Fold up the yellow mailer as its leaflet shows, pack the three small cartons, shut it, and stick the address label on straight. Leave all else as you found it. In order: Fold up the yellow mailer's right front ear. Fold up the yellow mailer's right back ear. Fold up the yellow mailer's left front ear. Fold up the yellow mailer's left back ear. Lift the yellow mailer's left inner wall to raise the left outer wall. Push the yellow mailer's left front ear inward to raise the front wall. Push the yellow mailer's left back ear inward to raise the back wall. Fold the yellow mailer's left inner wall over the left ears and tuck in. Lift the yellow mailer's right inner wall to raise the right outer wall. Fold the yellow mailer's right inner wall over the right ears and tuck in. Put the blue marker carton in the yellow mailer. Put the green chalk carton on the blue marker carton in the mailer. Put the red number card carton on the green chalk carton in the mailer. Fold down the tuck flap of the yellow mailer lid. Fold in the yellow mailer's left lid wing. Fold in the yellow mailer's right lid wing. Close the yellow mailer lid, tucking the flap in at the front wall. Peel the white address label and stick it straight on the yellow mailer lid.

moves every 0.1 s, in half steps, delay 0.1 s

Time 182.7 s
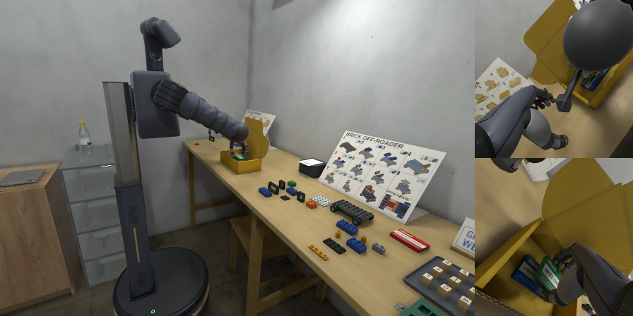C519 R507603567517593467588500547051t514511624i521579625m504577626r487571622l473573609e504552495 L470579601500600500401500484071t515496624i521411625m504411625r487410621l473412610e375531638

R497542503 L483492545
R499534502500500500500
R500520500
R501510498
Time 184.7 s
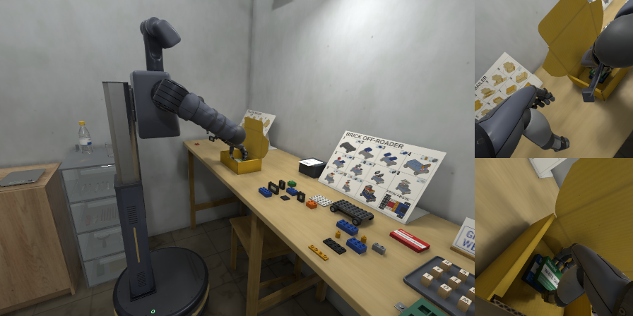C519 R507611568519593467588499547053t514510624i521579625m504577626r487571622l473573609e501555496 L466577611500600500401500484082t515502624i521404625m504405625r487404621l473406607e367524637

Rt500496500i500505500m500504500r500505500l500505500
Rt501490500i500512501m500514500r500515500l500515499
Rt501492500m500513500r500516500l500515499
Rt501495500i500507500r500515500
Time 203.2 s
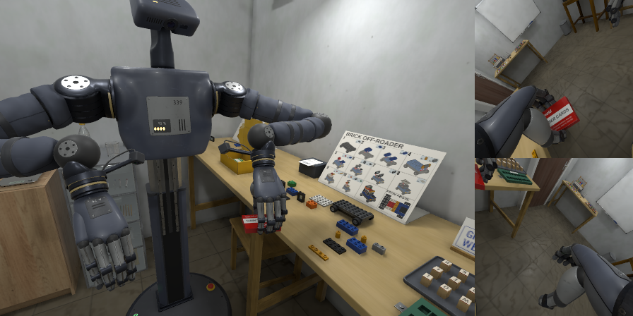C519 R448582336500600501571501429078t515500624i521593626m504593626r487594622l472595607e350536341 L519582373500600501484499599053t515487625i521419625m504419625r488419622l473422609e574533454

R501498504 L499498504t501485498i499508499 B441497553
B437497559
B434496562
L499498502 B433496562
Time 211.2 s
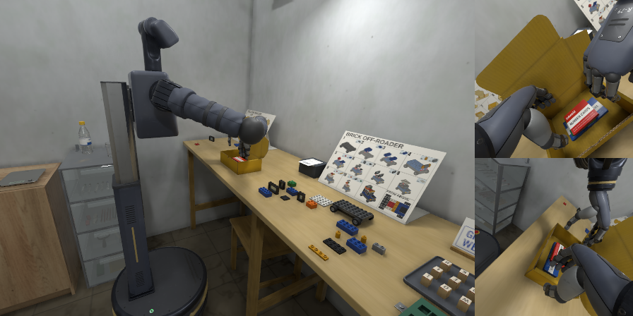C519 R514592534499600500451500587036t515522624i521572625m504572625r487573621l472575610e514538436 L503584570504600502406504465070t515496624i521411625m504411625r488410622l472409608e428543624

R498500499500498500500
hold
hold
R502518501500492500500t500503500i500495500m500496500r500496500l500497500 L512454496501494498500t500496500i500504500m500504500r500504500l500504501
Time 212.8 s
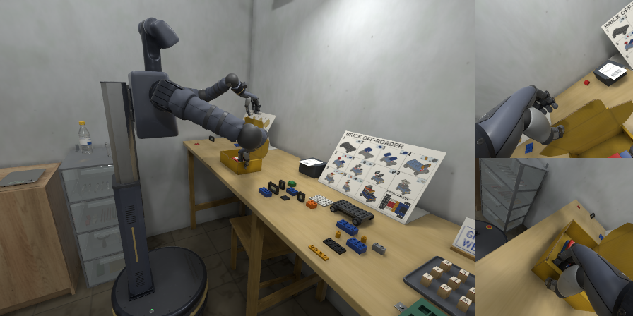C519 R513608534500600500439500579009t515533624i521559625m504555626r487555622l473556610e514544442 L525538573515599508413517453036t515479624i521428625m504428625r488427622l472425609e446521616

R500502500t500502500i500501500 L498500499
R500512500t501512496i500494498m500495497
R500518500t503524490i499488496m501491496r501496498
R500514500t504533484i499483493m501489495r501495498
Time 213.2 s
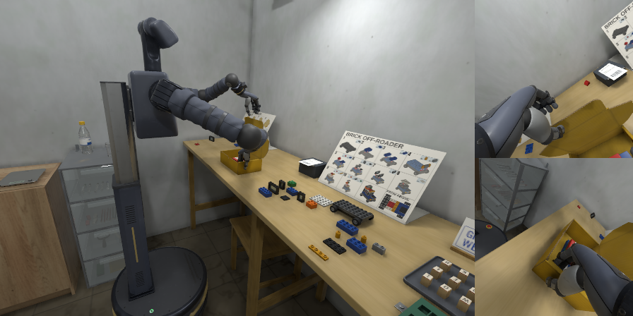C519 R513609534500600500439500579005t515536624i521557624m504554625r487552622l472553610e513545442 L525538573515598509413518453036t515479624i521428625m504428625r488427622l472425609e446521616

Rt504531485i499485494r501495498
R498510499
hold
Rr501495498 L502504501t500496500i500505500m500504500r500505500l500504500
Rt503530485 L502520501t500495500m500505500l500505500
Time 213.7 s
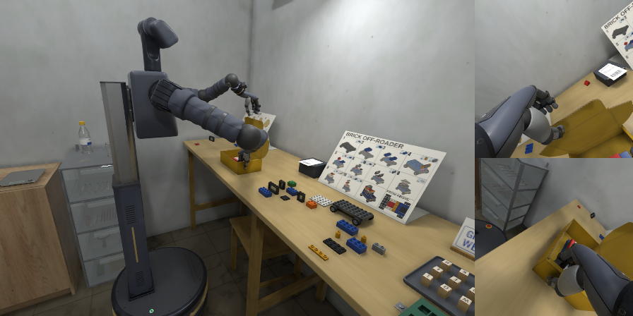C519 R513609535500600501439500579003t516537623i520556624m504554625r487551622l472553610e513545442 L525538573515598509413518453036t515479624i521428625m504428625r488427622l472425609e446521616

L502540501t500495500i500506500m500505500r500505500l500505500
L503550503t500495500i500506500m500505500r500505500l500505500
L503548503t500496500i500506500m500505500r500505500l500505500
L501534503501500498500t500496500i500506500m500505500r500505500l500505500e492510506
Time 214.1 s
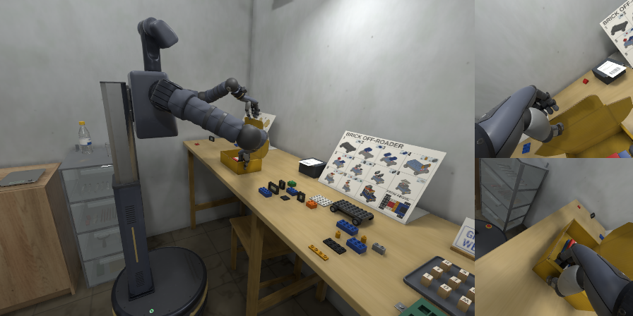C519 R513609534500600501439500579003t516537623i520556624m504554625r487551622l472553610e513545442 L525545573515598509413518453024t515473625i521435626m504434625r488433622l472431609e445525617

L499520502501500496500t499496500i500506500m500505500r500505500l500505500e494504504
L499508502501500496500t499495500i500506500m500505500r500505500l500505500
L500502500502500494500t500495500i500506500m500505500r500506500l500506500
L502500501504500495500t500495500i500506500m500505500r500506500l500506500
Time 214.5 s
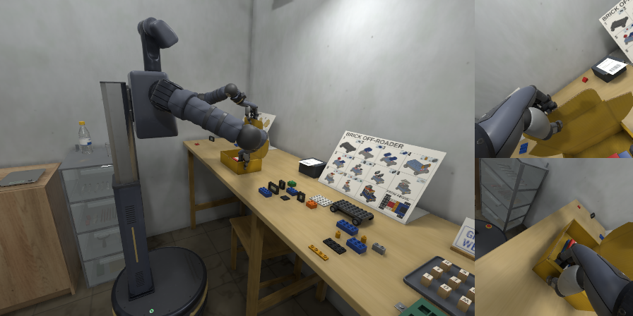C519 R513609535500600501439500579003t516537623i520556624m504554625r487551622l472553610e513545442 L525551573517598509414520454012t515468625i521442626m504440625r488440622l472437609e444527617

L500502500504500495500t500495500i500506500m500505500r500506500l500506500
L493502496506500487500t500495500m500506500r500506500l500506500
L484504490511500479500t500495500
L477506488515500474500t501489496i499507497m500502498r500506499l501502499
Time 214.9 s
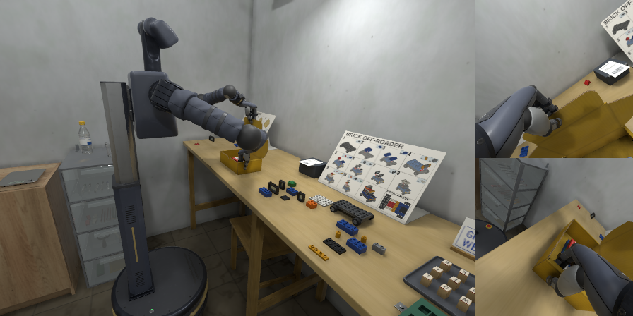C519 R513609535500600501439499579003t516537623i520556624m504554625r487551622l472553610e513545442 L525550573523596513415527454001t515464625i522448626m504447626r488447622l472445610e443528618

L475508487517500470500t503478491i498512495m500503497r500503498l502502499
Rt502530486r501494497 L477510488518500466500t504470486i498516493m501505496r501505498l502503499
L480510491518500466500t504471486i499515493l501502499
L484512492518500466500t504473487r501505498e492520499
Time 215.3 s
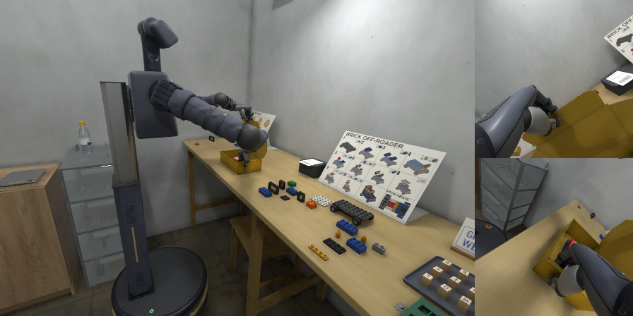C519 R513609535500600501439499579003t516537623i520556624m504554625r487551622l472553610e513545442 L520551571544587524423550460000t515462624i521449626m504448624r487448622l472445610e440532619

L487514494518498466500l501503499e494520498
L489520496518498466500m500504498l502503499e496524494
L489528496515498467500e496528492
L490544499511498474500e495532490
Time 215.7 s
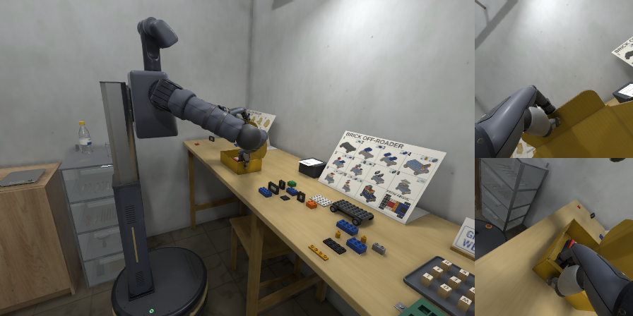C519 R513609534500600501439500579003t515537623i520556624m504554625r487551622l472553610e513545442 L518552569564569534438572468000t514462624i517449625m505448624r487448622l471444610e439536619

L494554500508498484500
L499544502504498493500t505475489i502517493m500506498r501507497l501503499
L503526505
hold
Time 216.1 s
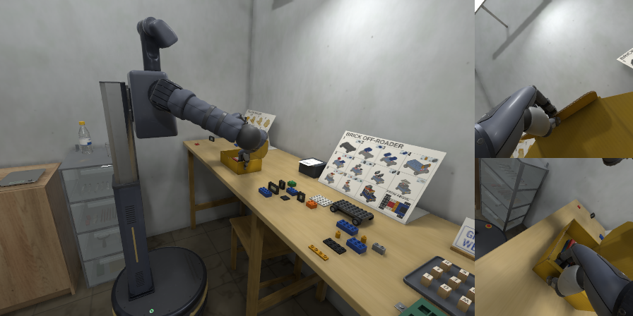C519 R513609534500600501439500579003t515537623i520556624m504554625r487551621l472553610e513545442 L515558568573557539450582474000t514461623i519448626m505448624r487448622l473447609e438542617

L506512502t503473488i496514494m500504498r501504498
hold
Lt501475489i494512495m500503499
L504514501t500489496i497506498m500501499r500502499
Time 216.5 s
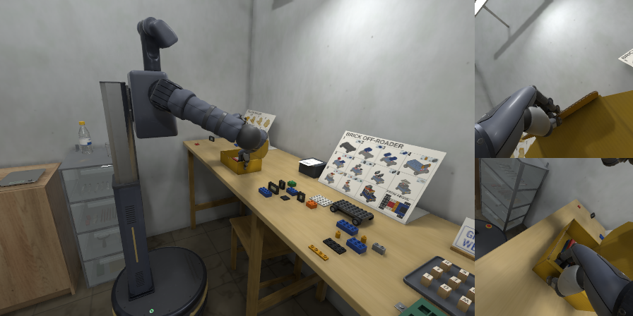C519 R513609535500600501439500579003t515536623i520556624m504554625r487551621l472553610e513545442 L515558568573556539450583473000t517462624i525449626m504449624r487449622l473448608e438542617

L499520502t500501500i501500500m500501500r500501500
L497524503t501503500i503500499m500499499r500499500l500498500
L495524503t501503500i503496501m500498500r500498500l500496500
L494522504t500503500i502496500m500496500r500496500l500495500
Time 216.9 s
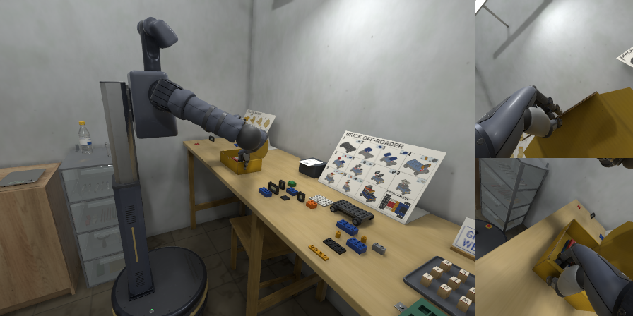C519 R513609534500600501439500579003t515537623i520556624m504554625r487551621l472553610e513545442 L514561568573557539450582473003t517465624i525447626m504447624r487448622l473447608e437543617

L496522505t499509500i500493498m500490500r500486500l500491500
L498532506t499507500i497490498m500489500r500487499l500492501
L500546506t499503500i494488498m500490501r501489499l500491501e495514496
L506554508i494493498m500494501r500497500e497514495
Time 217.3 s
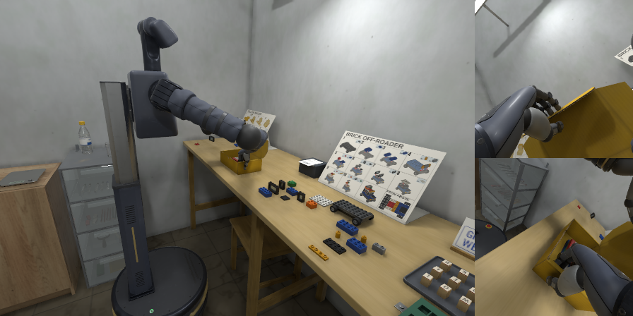C519 R513609534500600501439500579003t515537623i520556624m504554625r487551621l472553610e513545442 L513565568573557539450582473023t516472624i526434626m504434625r487435621l473437609e436545617

L515554511i495498498r500501500
L526550517i497502500m499504499
L533542522i500504501m499508498r500501500
L504524512i501504501m500510498
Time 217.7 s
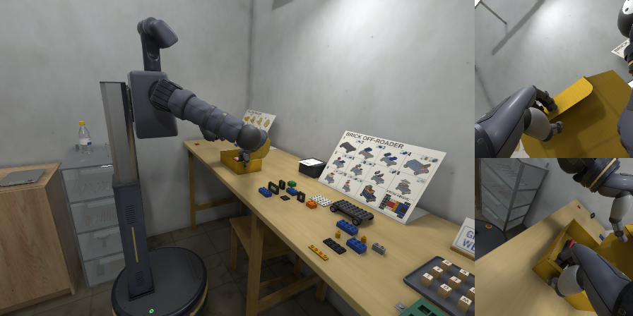C519 R513609534500600501439500579003t515537623i520556624m504554625r487551621l472553610e513545442 L516574570573556539450583474027t515471624i519431624m504426626r487434621l473433609e436548616

L461504495i502503501m500509499e489504507
L432492483m500507500
L424488481i500502500e469528504
L428490488499500502500i500502500m500501500e451542507
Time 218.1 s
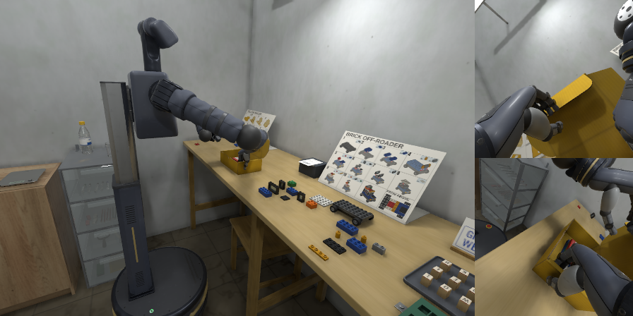C519 R513609534500600501439500579003t515537623i520556624m504554625r487551621l472553610e513545442 L507574568572557539450582473021t515471624i521434626m504437625r487434621l473433609e433550617

L435492499499504504500m500498500e437540512
L455498533497510509500e414510543
L479506573494518517500
L494510599491524520500
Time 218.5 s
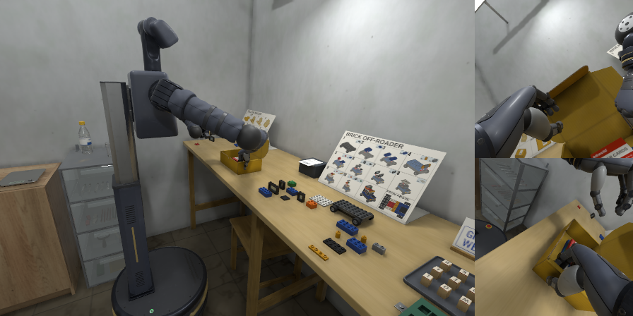C519 R513609534500600501439499579003t515537623i520556624m504554625r487551621l472553610e513545442 L495573571571562534444579475020t515471624i521436626m504436625r487434621l473433609e420556621

Rt501530486m500491497r501494497 L497510602491526520500
L495508570493518515500
L498504531496508507500
hold
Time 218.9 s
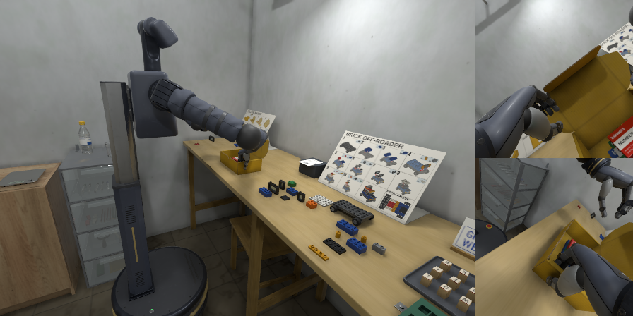C519 R513609535500600500439500579003t515536623i520556624m503553626r487551621l472553610e513545442 L494575588567571520431570480020t515471624i521436626m504436625r487434621l473433609e398540636

hold
hold
L500500500
L496506511497500501500t500503500i500497500m500497500r500498500l500497500
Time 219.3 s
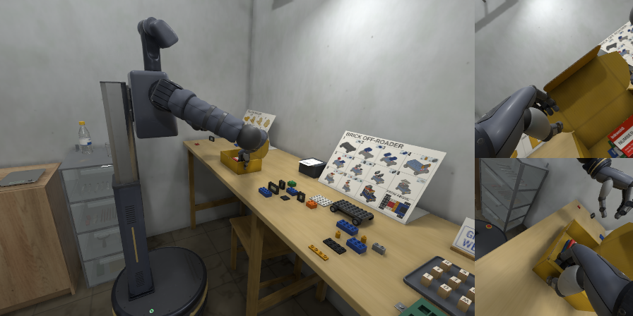C519 R513609535500600501439500579003t515536623i520556624m503553626r487551621l472553610e513545442 L494575588567572520431570480020t515471624i521436626m504436625r487434621l473433609e397539637

L483524549489504502500e447470514
L471540585482506504500
L465546598479508506500
L475544593481508500500
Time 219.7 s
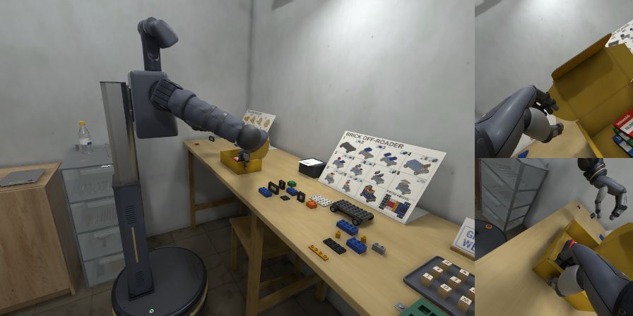C519 R513609535500600501439499579003t515536623i520556624m503553626r487551621l472553610e513545442 L490581600566575511429566476026t515474624i521433626m504433625r487433621l473430609e387534639

L503536577490510486500
L533526560498512474500
L547524548502512469500e529532495
L555520538503510473500
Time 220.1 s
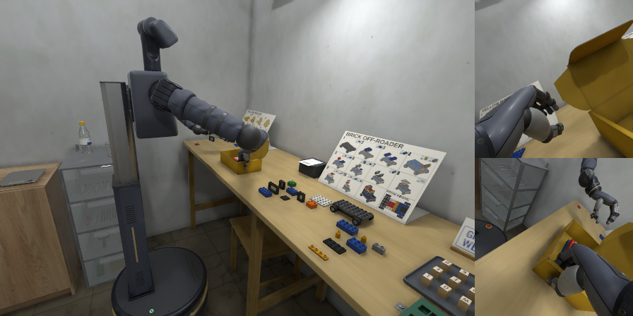C519 R513609535500600501439500579003t515536623i520556624m503553626r487551621l472553610e513545442 L492588615575567501435573478026t515474624i521433626m504433625r487432621l473430609e377533638

L569514519501506485500
L572508499
L544502475
L510502463
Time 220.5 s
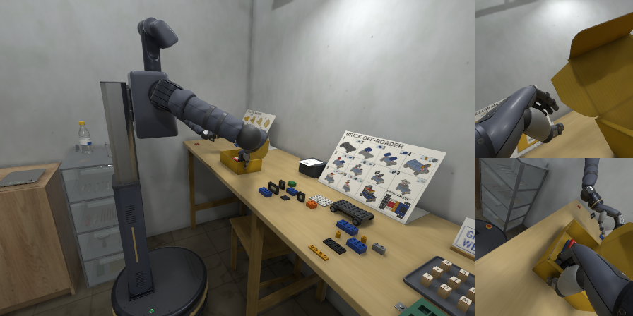C519 R513609535500600501439500579003t515536623i520556624m503553626r487551621l472553610e513545442 L506590617581559498442579481026t515474624i521433626m504433625r487432621l473430609e388540637

L486502466
L477502473
L475506475
L475508473e491498501
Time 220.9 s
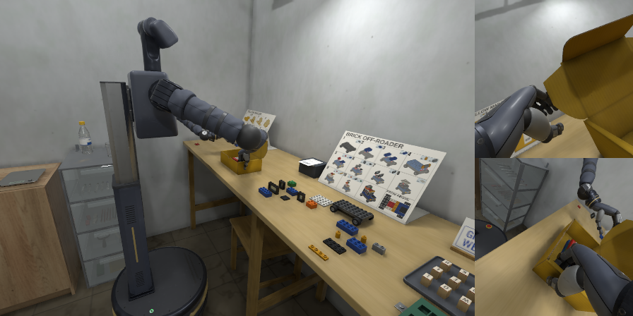C519 R513609535500600501439500579003t515536623i520556624m503553626r487551621l472553610e513545442 L503591611581559499442579480026t515474624i521433626m504433625r487432621l473430609e388542636

L477508469
Rt501530486m502491495 L481508468
L486506466501502503500
L491504463501506509500
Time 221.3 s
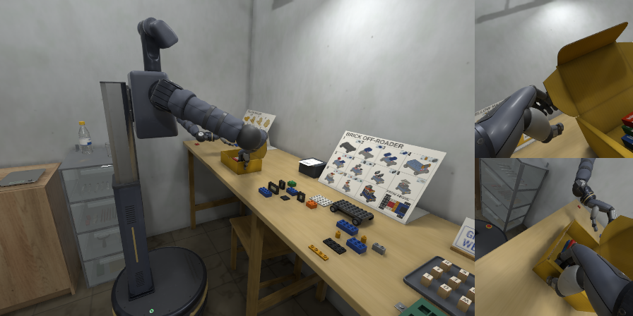C519 R513609535500600501439500579003t515536623i520556624m504553625r487551621l472553610e513545442 L498592605581559499442579480027t515474624i521432626m504433625r487432621l473430609e386542636

L496500461506510521500
L503492459509512529500
L515488455513506532500i500501499
L527486452513496532500e559478505
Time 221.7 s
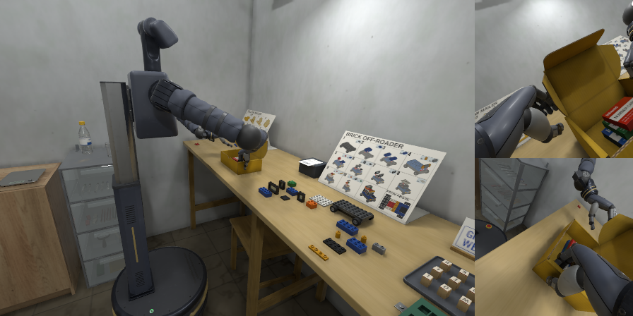C519 R513609535500600501439500579003t515536623i520556624m505553625r487551621l472553610e513545442 L497591597571571497430570487026t515474624i521433625m504433625r487432621l473430609e386540637

L536488455511488529500
L543490462509480524500i501499501
L546496469506470519500
L549500479503464516500
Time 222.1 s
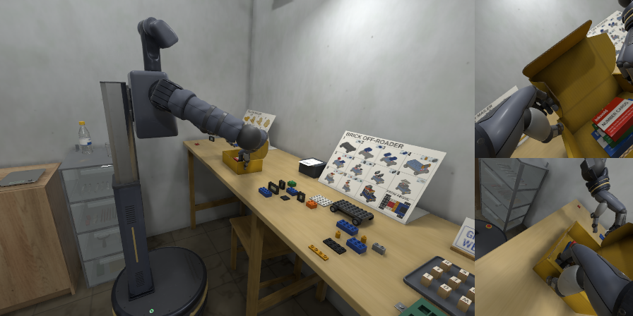C519 R513609534500600500439500579003t516536623i520556624m505553625r487550621l472553610e513545442 L504589589555583509419556483026t515474624i521434625m504433625r487432621l473430609e401538637

L554504489501462511500i501498500e596520461
L550506496497466508500
L530504499499480504500
L510502501i500497501
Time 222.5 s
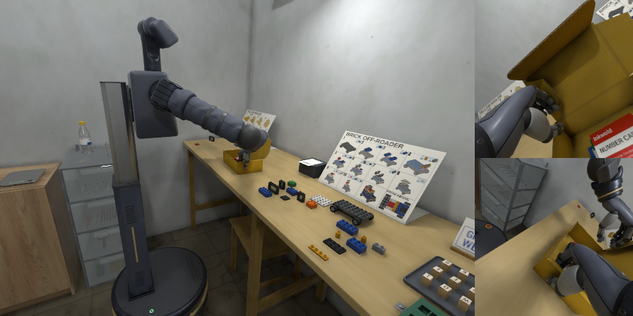C519 R513609534500600501439500580003t516537623i520556625m505553625r488549621l472553610e513545442 L513590587545587521422550463026t515474624i522434625m504433625r487432621l473430609e420542629

R498510499
L493500502499504502500
L470496496497516508500i500497501
Rt499530486i500484493r501497499 L448494491496528513500
